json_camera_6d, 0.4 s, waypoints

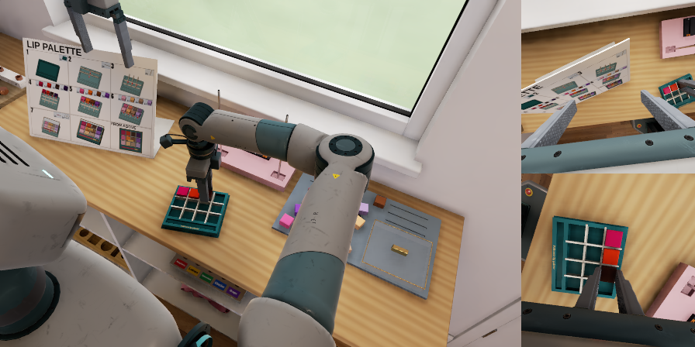R -154 53 970, -6 65 76, 16 -74 65, 28. L -398 -311 894, -6 65 75, 89 38 -26, 128. Base. Camera 813, 6 -65 -76
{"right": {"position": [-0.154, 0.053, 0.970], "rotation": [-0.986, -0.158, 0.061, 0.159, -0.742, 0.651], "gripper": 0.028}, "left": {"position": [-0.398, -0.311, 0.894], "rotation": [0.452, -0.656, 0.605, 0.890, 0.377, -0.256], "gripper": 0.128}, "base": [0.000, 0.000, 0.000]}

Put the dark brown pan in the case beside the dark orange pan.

{"right": {"position": [-0.154, 0.057, 0.975], "rotation": [-0.986, -0.158, 0.062, 0.159, -0.741, 0.653], "gripper": 0.043}, "left": {"position": [-0.398, -0.311, 0.894], "rotation": [0.452, -0.655, 0.606, 0.890, 0.378, -0.255], "gripper": 0.128}, "base": [0.000, 0.000, 0.000]}
